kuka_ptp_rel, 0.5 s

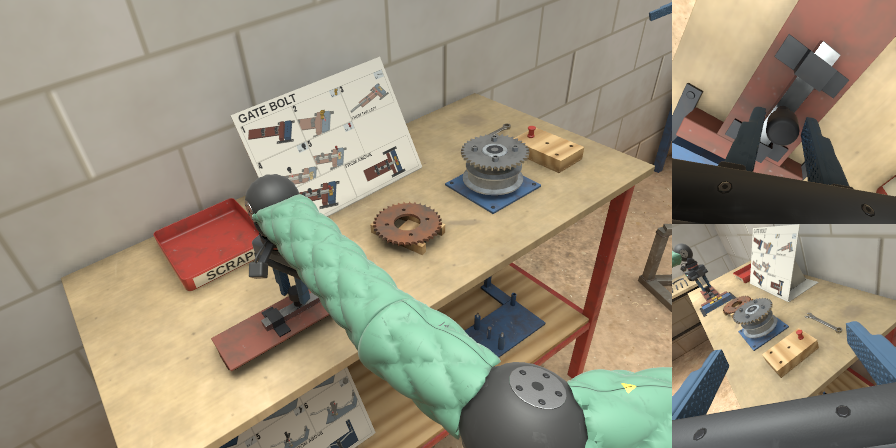R joints 22 50 39 122 -82 89 -6, 565 -549 292, 74 62 -27, 62 -78 -8, 110. L joints 107 43 -107 69 -77 89 115, 953 411 78, 0 0 -100, 100 1 0, 35. Torso joints 482. Base. Camera 423 875 767, 52 -59 -62, -81 -58 -12

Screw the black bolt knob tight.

R: PTP_REL {A1 -0.05, A2 -0.05, A3 0.03, A4 0.03, A5 -0.02, A6 0.01, A7 -0.03}
L: PTP_REL {A1 1.89, A2 -0.38, A3 -3.51, A4 0.07, A5 2.52, A6 -1.65, A7 28.17}
L: GRIP(0.0)
